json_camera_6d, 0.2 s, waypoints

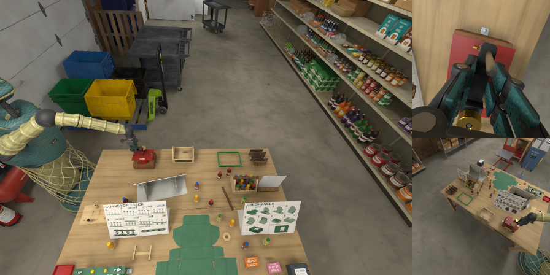R -635 99 1586, -6 67 74, 0 -75 67, 23. Base. Camera 1518, 6 -66 -75
{"arm": {"position": [-0.635, 0.099, 1.586], "rotation": [-0.998, -0.040, -0.045, -0.001, -0.746, 0.666], "gripper": 0.023}, "base": [0.000, 0.000, 0.000]}

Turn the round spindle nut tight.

{"arm": {"position": [-0.634, 0.096, 1.589], "rotation": [-0.996, -0.086, -0.009, 0.059, -0.748, 0.661], "gripper": 0.009}, "base": [0.000, 0.000, 0.000]}
